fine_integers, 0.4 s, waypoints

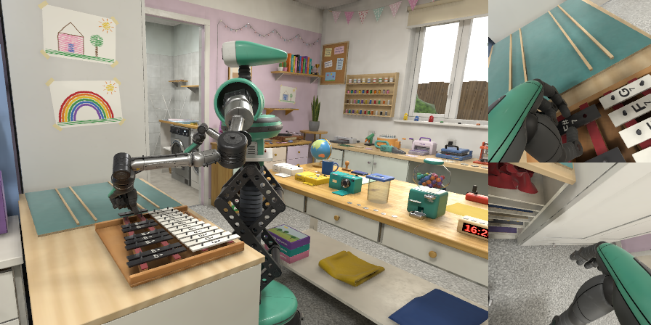R 316 -242 64, -24 -14 -96, 97 1 -24, 96, tips 15 -12 123, 21 106 124, 4 106 125, -13 107 122, -28 104 102. L 341 489 54, -18 -13 -98, -66 75 2, 8, tips 18 -30 107, 18 -62 108, 7 -45 63, -10 -43 56, -22 -42 51. Base. Camera -96 1436 442, 7 -98 -20, -100 -8 3
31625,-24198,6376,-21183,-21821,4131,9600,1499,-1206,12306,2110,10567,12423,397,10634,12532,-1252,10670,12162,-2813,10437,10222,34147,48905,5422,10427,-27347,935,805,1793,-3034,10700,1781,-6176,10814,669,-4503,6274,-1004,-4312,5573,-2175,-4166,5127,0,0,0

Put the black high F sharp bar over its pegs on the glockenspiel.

31633,-24184,6360,-21204,-21918,4107,9600,1492,-1200,12307,2112,10562,12425,393,10631,12533,-1256,10666,12164,-2816,10434,10224,34076,48916,4279,10436,-27405,1145,0,1808,-3925,10227,1919,-5204,10272,669,-4505,6266,-1018,-4343,5545,-2104,-4077,5203,-8,-26,5
